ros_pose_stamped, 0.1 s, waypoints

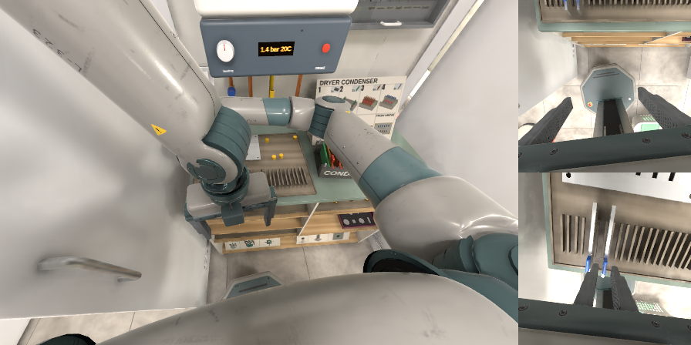R 530 37 105, -14 2 -99, -14 -99 0, 24. L 280 -2 233, 0 0 -100, 0 -100 0, 128. Camera 128 -17 633, 59 -13 -80, -22 -97 0
right_pose: {position: {x: 0.5304, y: 0.0371, z: 0.1048}, orientation: {x: -0.995, y: 0.068, z: 0.070, w: 0.005}}
right_gripper: {position: 0.0240}
left_pose: {position: {x: 0.2802, y: -0.0017, z: 0.2327}, orientation: {x: -1.000, y: 0.000, z: 0.001, w: 0.001}}
left_gripper: {position: 0.1280}

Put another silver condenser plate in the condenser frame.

right_pose: {position: {x: 0.5304, y: 0.0372, z: 0.0839}, orientation: {x: -0.995, y: 0.072, z: 0.068, w: 0.004}}
left_pose: {position: {x: 0.2803, y: -0.0020, z: 0.2327}, orientation: {x: -1.000, y: 0.000, z: 0.001, w: 0.001}}
